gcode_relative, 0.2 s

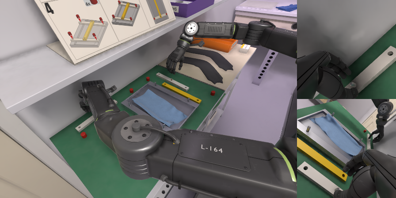R 573 -164 85, -1 0 -100, 12 99 0, 39, tips 12 13 104, 18 64 105, 3 65 105, -11 65 102, -23 66 91. L 730 254 34, 0 0 -100, -100 4 0, 28, tips 13 -19 105, 18 -60 105, 3 -60 105, -10 -60 102, -23 -62 92. Base. Camera 234 429 522, 50 -53 -69, -76 -65 -6

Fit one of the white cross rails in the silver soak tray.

T2 G91 G1 X-0.5 Y0.0 Z-13.3 A0.0 B0.0 C0.0 S19.5
T2 M100 (thumb) 0.1 -4.1 0.0
T2 M100 (index) 0.0 4.7 0.0
T2 M100 (middle) 0.0 4.7 0.0
T2 M100 (ring) 0.0 4.5 0.0
T2 M100 (little) -0.1 4.7 0.0
